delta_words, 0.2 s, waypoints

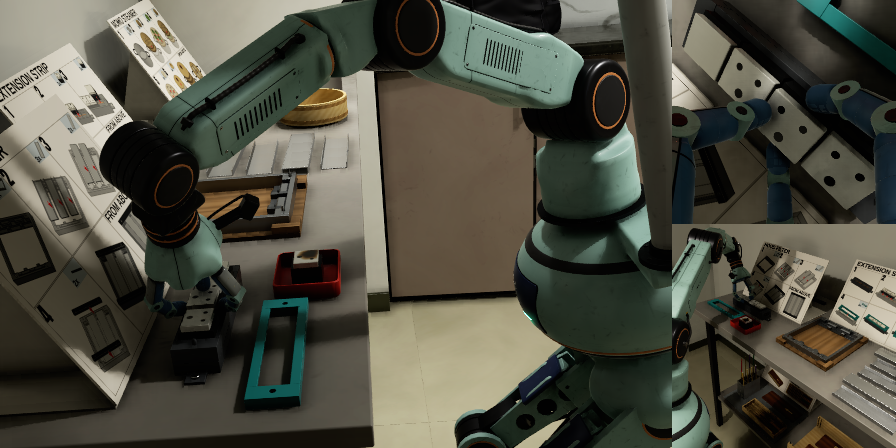R -204 456 918, 1 85 53, 3 53 -85, 33, tips 0 -18 143, 27 10 145, -26 9 146. Base. Camera 510, -3 38 93, 100 9 0

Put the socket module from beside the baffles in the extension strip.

R up 1 tipaway 0 open 7t500495500i504503500m496502500 B500501500
